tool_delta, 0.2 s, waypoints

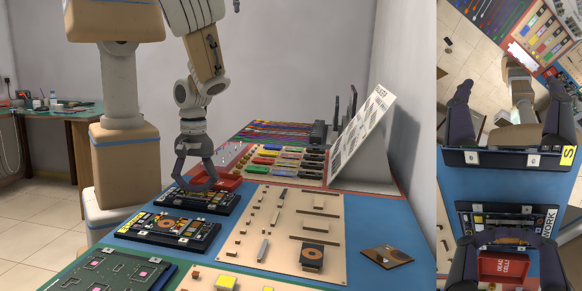R -56 318 761, 0 100 0, -95 0 32, 0, tips 0 -7 129, 0 5 129. L 29 -142 1275, 0 100 0, 42 0 -91, 126, tips 0 75 146, 0 -74 147. Base. Camera 1145, 0 26 97, 100 0 0

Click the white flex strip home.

R511500506500500500500t500499500i500502500 L500500500500500500500 B500500500
